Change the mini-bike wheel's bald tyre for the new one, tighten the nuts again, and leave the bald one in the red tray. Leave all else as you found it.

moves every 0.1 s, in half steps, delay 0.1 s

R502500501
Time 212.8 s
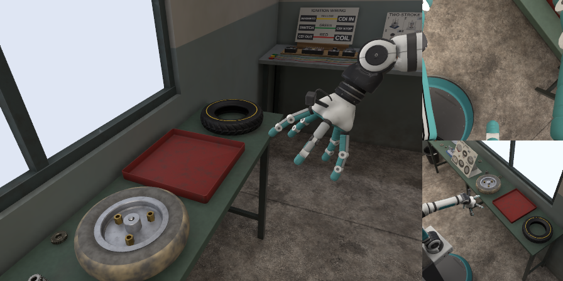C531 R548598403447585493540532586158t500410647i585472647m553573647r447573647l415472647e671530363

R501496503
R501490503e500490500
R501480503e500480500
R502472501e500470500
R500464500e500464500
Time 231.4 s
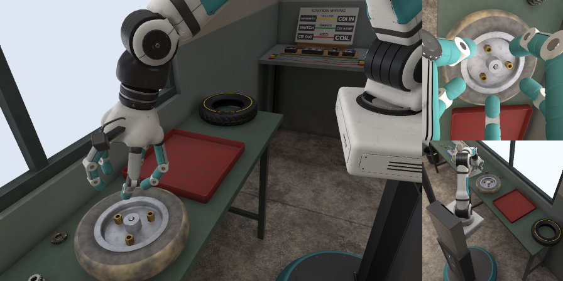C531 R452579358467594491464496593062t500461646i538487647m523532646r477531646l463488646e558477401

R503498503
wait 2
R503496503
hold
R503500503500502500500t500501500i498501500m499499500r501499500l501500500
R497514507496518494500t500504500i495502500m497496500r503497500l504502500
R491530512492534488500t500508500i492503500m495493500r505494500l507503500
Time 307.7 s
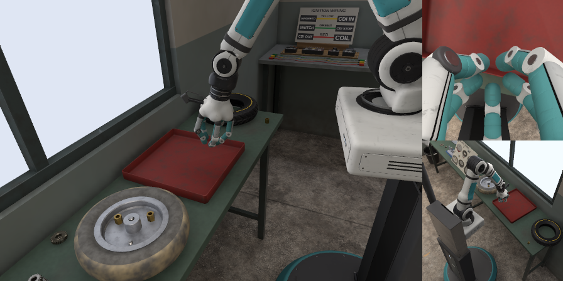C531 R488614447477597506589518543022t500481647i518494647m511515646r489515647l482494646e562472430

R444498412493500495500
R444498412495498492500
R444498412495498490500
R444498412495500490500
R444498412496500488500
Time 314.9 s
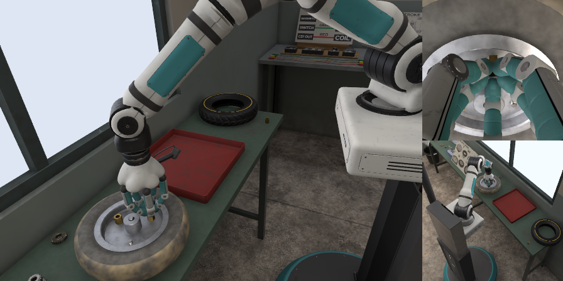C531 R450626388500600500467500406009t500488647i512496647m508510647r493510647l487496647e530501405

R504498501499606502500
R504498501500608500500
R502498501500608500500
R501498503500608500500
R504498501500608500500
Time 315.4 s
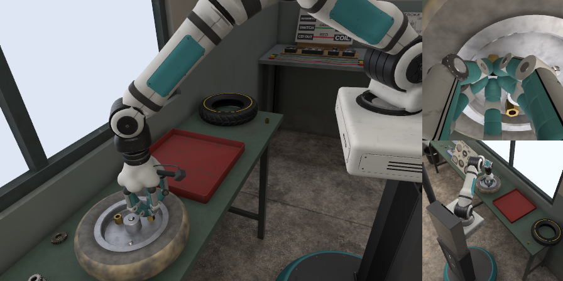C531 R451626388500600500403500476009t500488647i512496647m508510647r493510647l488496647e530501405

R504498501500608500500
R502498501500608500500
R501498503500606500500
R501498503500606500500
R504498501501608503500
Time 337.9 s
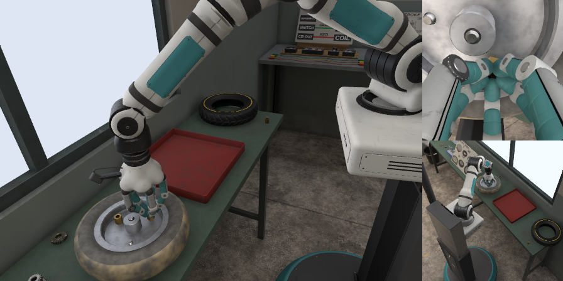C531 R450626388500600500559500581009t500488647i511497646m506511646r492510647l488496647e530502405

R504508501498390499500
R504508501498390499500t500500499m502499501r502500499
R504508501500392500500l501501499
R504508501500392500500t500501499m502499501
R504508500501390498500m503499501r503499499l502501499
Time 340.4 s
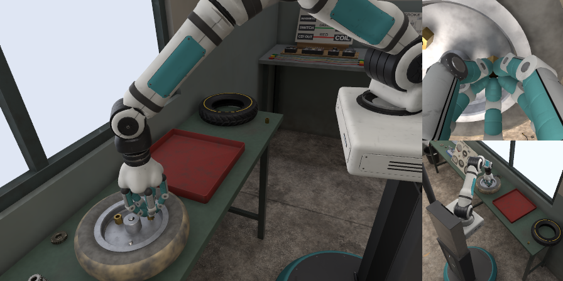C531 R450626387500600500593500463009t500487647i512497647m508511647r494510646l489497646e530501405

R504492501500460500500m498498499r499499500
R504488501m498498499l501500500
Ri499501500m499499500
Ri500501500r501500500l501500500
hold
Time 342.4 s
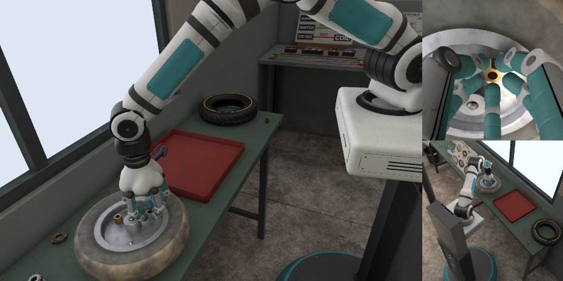C531 R450628388500600500518500402022t500481647i517494646m511515646r489515646l482494646e529502405

hold
Ri502500501r500500501
Ri503500501
hold
Ri504499501
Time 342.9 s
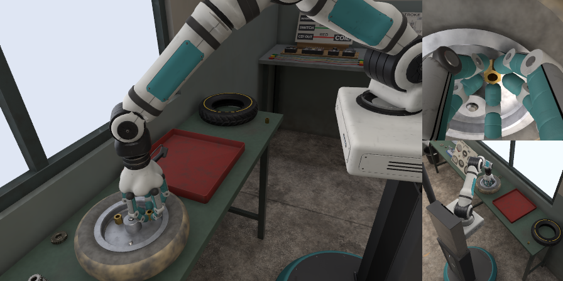C531 R450628387500600500518500402021t500481647i516495646m511515646r490515647l482494646e529503405

Rt500501500i504499502r500499500
Rt500504500i503499501m498497500r502496500l503501500
Rt500505500i502499501m497497500r502495500l504501500
Rt500505500m497496500r503495500l504501500
Rt500501499m498498500r500499499l505502500
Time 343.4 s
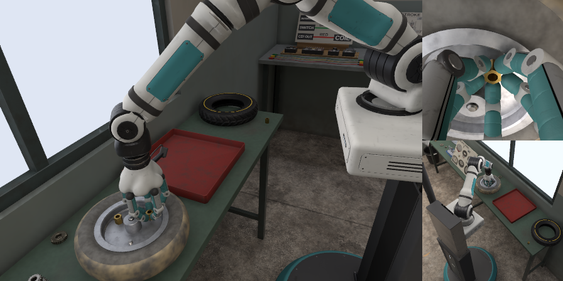C531 R450628387500600500518500402016t500484647i516495645m510513647r491513647l484495647e529503405

Rt500503498i499500500m498497498r503496497l503501498
Rt500507496i493502497m494492495r506491494l508503495
Rt500511494i488504494m491488491r510486491l513504492
R504500501t500512494i488504493m490487491r510486491l513505492
Rt500508496i493503496m493492494r507490494l508503495
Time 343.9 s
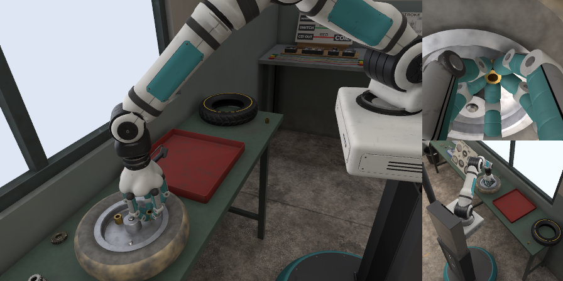C531 R450628388500600500518500402013t500485646i514495645m509512646r492512647l487495646e529503405

Ri493503496m493491494l509503495
Rt500509495i491503495m492490493r509489492l510504494
Rt500510495i490504494m491489492r510487491l512504493
Rt500511494i489504493m490488491l513505492
R504498501500492500500
R504498501500478500500
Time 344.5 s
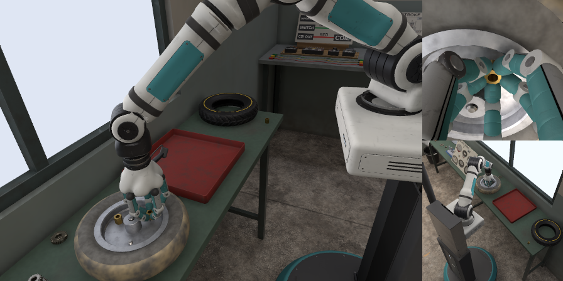C531 R450628388500600500519500402013t500486646i514495645m509512646r492511647l487495646e529503405

R502496501499472502500t500507496i494503496m493492494r507491493l508503495
R501494503499472502500
R503492503500474500500
R502488501500478500500r507491494
R502484501500486500500
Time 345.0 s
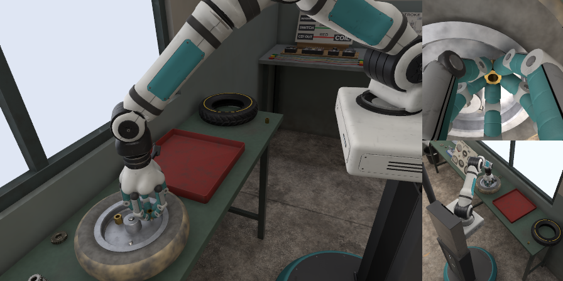C531 R451627388500600500542500409014t500485646i515495645m509512646r492512646l487495646e529502405

R502480501500494500500
R504476501
R504472501
R502478501
hold
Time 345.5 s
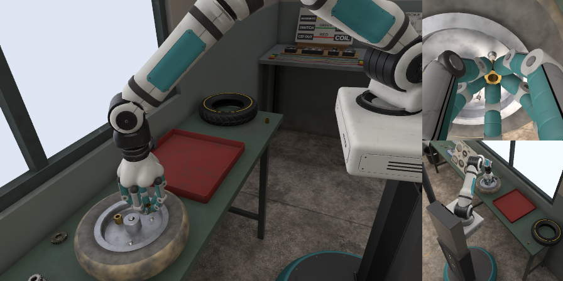C531 R451622388500600500546500411014t500485646i515495645m509512646r492512646l487495646e531499405

hold
R502494505500502500500
R506476517499514502500
R510460534498526506500
R518462558496538509500
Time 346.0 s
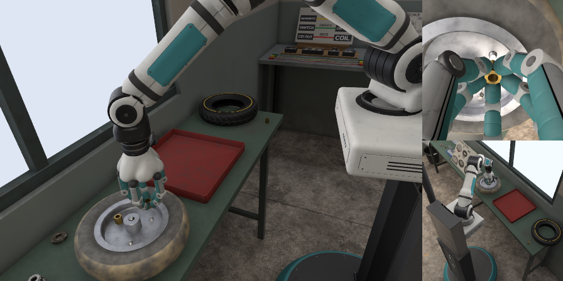C531 R451619390499600500540500408014t500485646i515495645m509512646r492512646l487495646e532498406

R525474580496546516500
R529486597494550521500
R529494601492552525500t500509496i492503496m491490493r509490493l509503495
R531498604492552525500t500510495i490504495m490489492r510489492l510504494
R531498604492552525500t500511494i489504494m489488490r510488491l512504493
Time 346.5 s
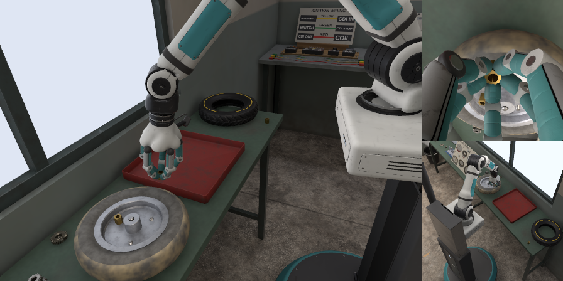C531 R457614413481598498497498400013t500486646i515495645m509512646r492512646l487495646e543485417

R531498604493554523500
R531498602493554519500r510487491
R529498603492552510500
R529498603490552503500
R527498603490552503500
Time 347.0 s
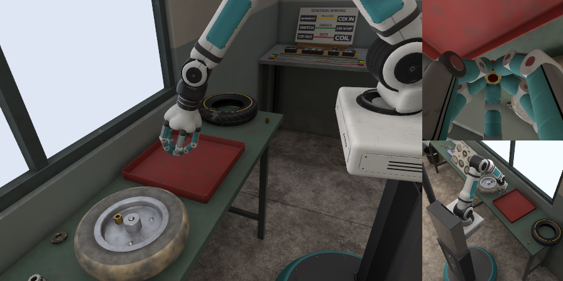C531 R464614440467594504451487414013t500486646i514495645m509512646r492512646l487495646e551479427

R529498603490552503500
R528498605490552503500t500509495i491504495m490489492r510489492l510504494
R526498604490552503500t500507496i493503496m492492494r508491494l507503496
R527498603490552503500t500508495i492504495m491490493r509490493l509504495
R529498603492552503500t500508496i493503496m491491493r508491494l508503496
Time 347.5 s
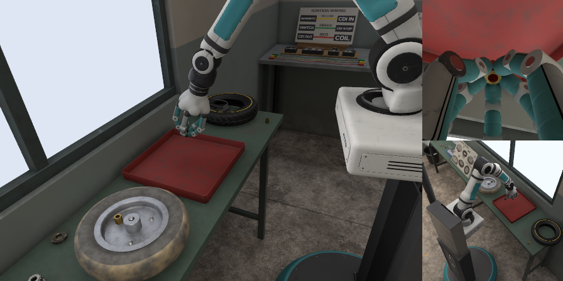C531 R470614468468594511417478448013t500486646i514495645m509512646r492512647l486495646e554478437

R529498603492552503500t500507496m492491493l507503496
R527498603490552503500t500508496i492504496m491490493r509490493l509503495
R526498604486552497500t500509495i491504495m491489492r510488492l511504494
R526500604484552492500t500507497i493503497m492491494r508491494l507503496
R526506604482552485500i493503496
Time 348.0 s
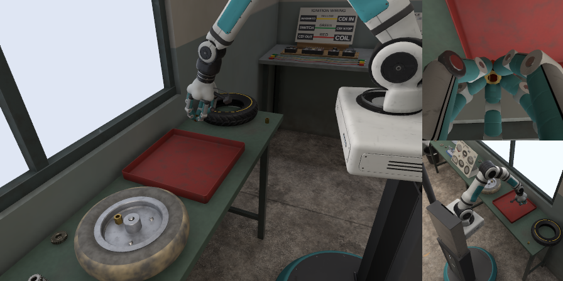C531 R478614496475596515403475496013t500486646i514495645m509512646r492512647l487495646e555481448

R525516602479552481500
R522536592479554481500
R519556578481554482500
R515576555484552485500
R509584533489548489500
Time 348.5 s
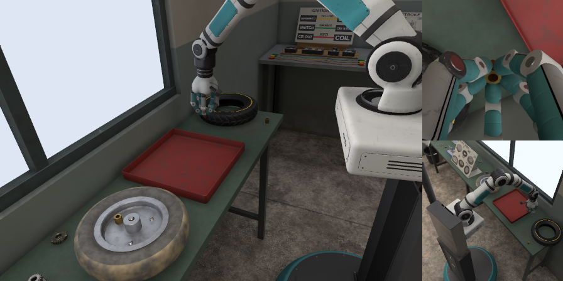C531 R484624520496600504411494546014t500485647i515495645m509512646r492512647l486495646e549495465

R505578515494536493500t501508495i492504495m492490492r508490493l508503495
R502566505499522497500t501509495i491504494m491489492r509489492l509504494
R503550499500510500500t501508496i492504496m492490493r508490494l508503496
R501536498t501507496i493503496m492491493l507503496
R501524498502500501500r508491493
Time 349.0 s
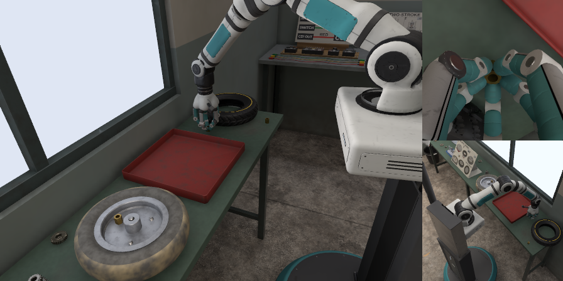C531 R485643523501600499425501566013t500486646i514495645m509512646r492512647l486495646e542511473

R503516499m492491494r508491493
R503508499
hold
hold
hold
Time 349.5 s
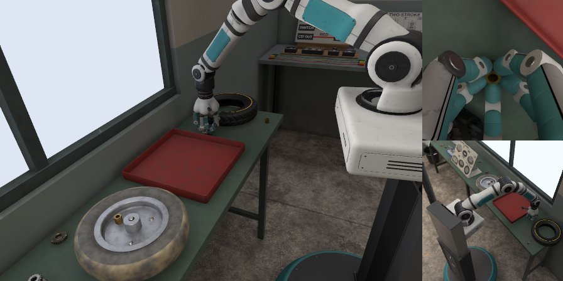C531 R485646523500600500425500566014t500485646i514495645m509512646r492512647l486495646e541514474

hold
R501498498
hold
R501498496
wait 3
Rt500504498i496502498m496495497r504495497l504502498
Rt500501500i499500500m500499500r500499500l501500500
Rt500499500i501500500m500501500r500501500l499500500
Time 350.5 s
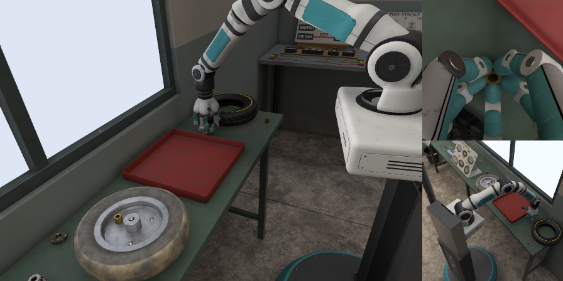C531 R485646523500600500425500566014t500485646i515495645m509512646r492512647l486495646e541514474

Rm500501500r500501500
R500496500t500499499i501500499m500501499r500501499l499500499
R500490500t500499499m501501499r499501499l499500499
R503474499t500498500i502499500l498499500
R503458499499502502500t500499500r499501500
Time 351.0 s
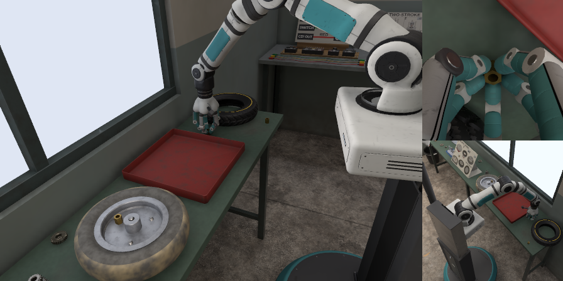C531 R484645523500600500425500566018t500483646i516495645m511514646r490514647l484495646e541513473

R501440496501512503500t500499500r499502500
R499424491503522503500t500499500i501500501
R494412476507530509500r499501500
R487408461509534516500i500500501
R479418438511538521500m500501501l499500501
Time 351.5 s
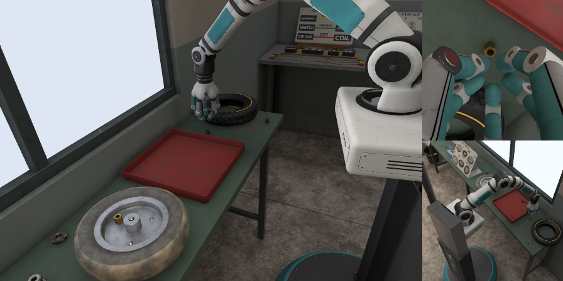C531 R483626520495600504437494578021t500482646i518494646m511515646r489516646l483494646e546501468

R473436419510538525500
R468460404506538528500
R464480398501538530500
R463492396496536526500
R462498398491536522500
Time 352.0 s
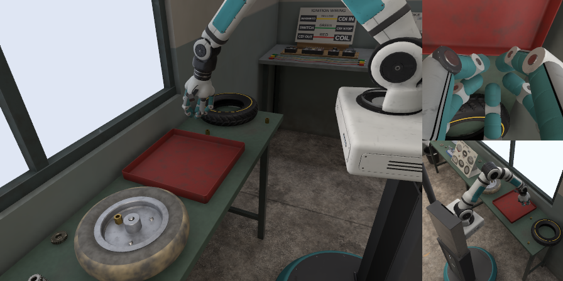C531 R474614496474595515472478593022t500482646i518494646m511516647r489516647l482494647e553484451

R462498398485536518500
R462498398480534512500
R462498398479534509500
R462500398480536507500
R462500398480536507500
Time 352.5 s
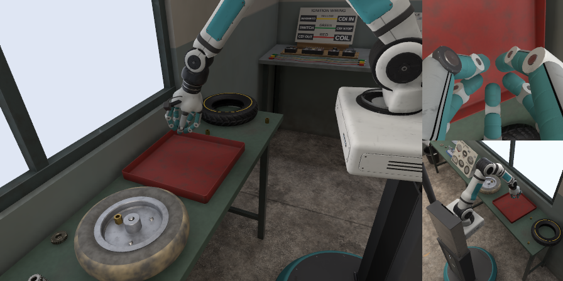C531 R463614469467594512506490599022t500482646i518494646m511516647r489516647l482494647e551481440

R461498397478534507500
R461498397478534507500
R462498399478536507500
R462498399478536502500
R462498399477536498500
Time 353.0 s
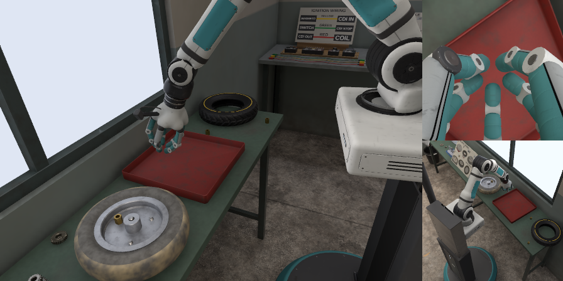C531 R452614441465594505539509592022t500482646i518494646m511516647r489516647l482494647e546483429

R460496399480536490500
R460498399480536484500
R460496399483536476500
R460496399487536472500
R459496401492538471500
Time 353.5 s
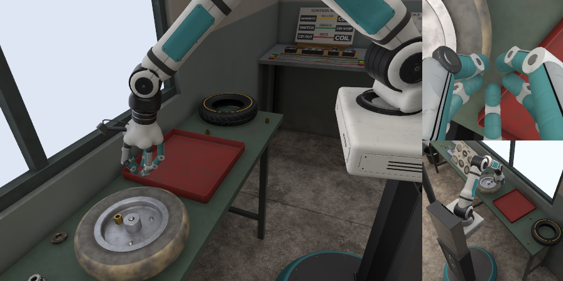C531 R441614413480598500569514571022t500482646i518494646m511516647r489516647l482494647e537491419

R460498403495538474500
R466498412499532480500
R473500425499528487500
R480504445498524493500
R486508465499518497500
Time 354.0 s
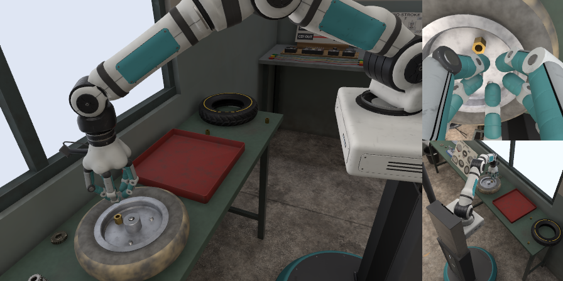C531 R432615390499600500589501546022t500482646i518494646m511516647r489516647l482494647e525509407

R494506483
R500502496500502500500
hold
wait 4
R503496503
hold
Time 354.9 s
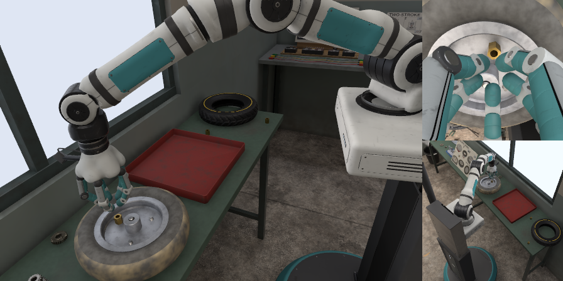C531 R430616386500600500591500541022t500482646i518494646m511516647r489516647l482494647e523514405

hold
hold
R504510501t500503500i498501500m498497500r502497500l504501500
R504524501t500504500i496501500m497495500r503496500l505502500
R504530501t500504500r503496500l505502499
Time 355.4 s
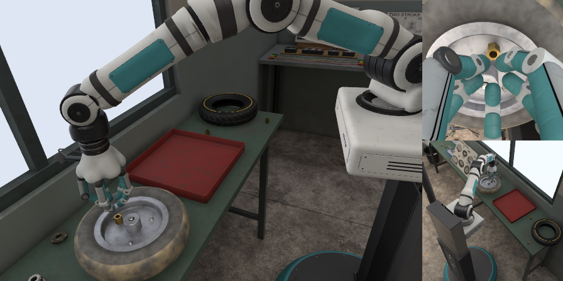C531 R430618386500600500591500541019t500483646i517494646m510515647r490515647l483494647e523514405

R504528501499502502500t500504500i496501500m497496499r503496500l504501499
R504528501t500501500i499501500r501499499
R504526501t500503498i495502497m496494497r504495497l507502497
R504516501t500501500i499501500m499499500r501499500l501500500
Ri499500499m499499499r501499499l501500499
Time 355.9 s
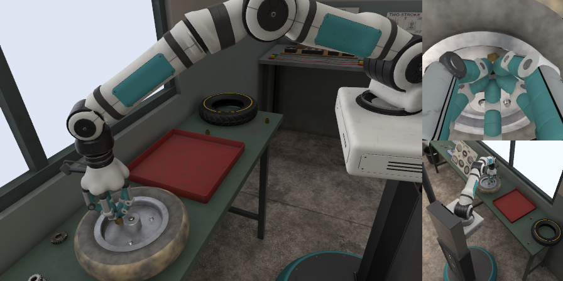C531 R430626386500600500592500540008t500487645i513496645m507509646r493510646l489496646e521518405

Rt500502499i497501499m498498498r502497498l503501498
Rt500504498i494502497m496495497r504495497l506502497
R501500503t500508496i489504494m493490494r507490494l511504494
R501512503t500502500i497501499m498497499r502497499l503501499
R502520501500492500500t500501500
R502516501500456500500t500498501i503500501m501502501r499502501l498499501
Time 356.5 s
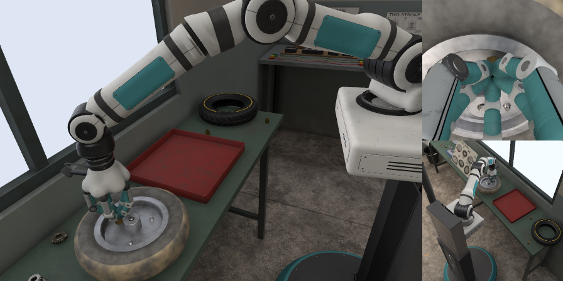C531 R430627386500600500591500541005t500489646i511496645m506507645r494508645l490497645e521519405

R504516501500416500500t500499500i501501501m502502501
R504516501500396500500
R504516501500392500500r499502502l498500502
R506516502500390500500t500501500i498501500l497500502
R506516502500390500500
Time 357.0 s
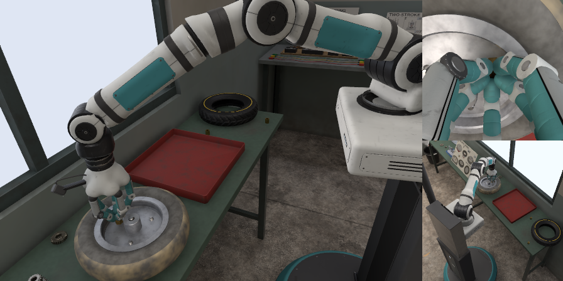C531 R430627386499600500534500594007t500487646i513496647m506508645r493509645l490496645e520520404

R503518503501392498500
R503518503501392498500r500503503l496500502
R503518503498390499500
R503518503498390499500r501504503l496501503
R504518501500392500500m501501501r501505503
